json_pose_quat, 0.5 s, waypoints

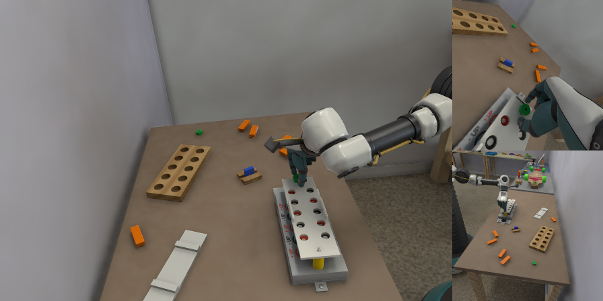R 607 -338 97, -1 -2 -100, -20 -98 2, 19, tips 15 23 124, 16 70 125, 7 43 71, -10 41 62, -22 40 55. Base. Camera 986 292 667, -25 -80 -55, -93 36 -10
{"arm": {"position": [0.607, -0.338, 0.097], "rotation": [0.010, 0.995, -0.099, -0.003], "gripper": 0.019, "thumb": [0.015, 0.023, 0.124], "index": [0.016, 0.070, 0.125], "middle": [0.007, 0.043, 0.071], "ring": [-0.010, 0.041, 0.062], "little": [-0.022, 0.040, 0.055]}, "base": [0.000, 0.000, 0.000]}

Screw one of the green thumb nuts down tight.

{"arm": {"position": [0.607, -0.338, 0.096], "rotation": [0.009, 0.999, 0.043, -0.003], "gripper": 0.018, "index": [0.015, 0.069, 0.125], "middle": [0.007, 0.043, 0.074], "ring": [-0.010, 0.041, 0.065], "little": [-0.022, 0.040, 0.059]}}
